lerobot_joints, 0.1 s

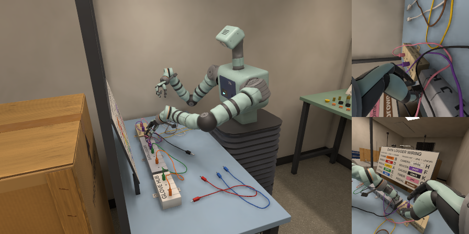R joints 25 32 23 123 112 -113 61, 441 -244 1058, 1 64 -77, 95 24 21, 14, tips 13 21 105, 13 58 105, 6 36 63. L joints 74 24 -72 83 47 -51 8, 583 -73 892, 63 11 -77, -16 99 0, 14, tips 13 -21 105, 13 -58 105, 6 -36 62. Torso joints 248. Base. Camera 760 1171 1535, -25 -88 -40, -95 29 -5
{"right_j1.pos": 25.4, "right_j2.pos": 32.4, "right_j3.pos": 23.4, "right_j4.pos": 123.5, "right_j5.pos": 111.9, "right_j6.pos": -112.8, "right_j7.pos": 60.8, "right_grip.pos": 17, "right_thumb_x.pos": 12.7, "right_thumb_y.pos": 20.9, "right_thumb_z.pos": 104.7, "right_index_x.pos": 13.1, "right_index_y.pos": 58.2, "right_index_z.pos": 105.2, "right_middle_x.pos": 5.6, "right_middle_y.pos": 36.4, "right_middle_z.pos": 62.6, "left_j1.pos": 74.0, "left_j2.pos": 24.4, "left_j3.pos": -71.8, "left_j4.pos": 83.0, "left_j5.pos": 47.2, "left_j6.pos": -51.0, "left_j7.pos": 8.3, "left_grip.pos": 18, "left_thumb_x.pos": 12.5, "left_thumb_y.pos": -20.5, "left_thumb_z.pos": 104.8, "left_index_x.pos": 12.6, "left_index_y.pos": -58.4, "left_index_z.pos": 105.4, "left_middle_x.pos": 5.6, "left_middle_y.pos": -36.2, "left_middle_z.pos": 62.1, "t1.pos": 248.5, "forward.pos": 0.0, "left.pos": 0.0, "turn_left.pos": 0.0}

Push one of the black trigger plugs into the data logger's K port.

{"right_j1.pos": 25.4, "right_j2.pos": 32.4, "right_j3.pos": 23.4, "right_j4.pos": 123.5, "right_j5.pos": 111.9, "right_j6.pos": -112.8, "right_j7.pos": 60.8, "right_grip.pos": 17, "right_thumb_x.pos": 12.7, "right_thumb_y.pos": 20.9, "right_thumb_z.pos": 104.7, "right_index_x.pos": 13.1, "right_index_y.pos": 57.9, "right_index_z.pos": 105.5, "right_middle_x.pos": 5.6, "right_middle_y.pos": 36.5, "right_middle_z.pos": 62.7, "left_j1.pos": 74.4, "left_j2.pos": 24.3, "left_j3.pos": -71.9, "left_j4.pos": 81.3, "left_j5.pos": 47.9, "left_j6.pos": -49.5, "left_j7.pos": 6.7, "left_grip.pos": 18, "left_thumb_x.pos": 12.6, "left_thumb_y.pos": -20.3, "left_thumb_z.pos": 104.8, "left_index_x.pos": 12.3, "left_index_y.pos": -58.3, "left_index_z.pos": 105.4, "left_middle_x.pos": 5.6, "left_middle_y.pos": -36.1, "left_middle_z.pos": 62.1, "t1.pos": 248.5, "forward.pos": 0.0, "left.pos": 0.0, "turn_left.pos": 0.0}
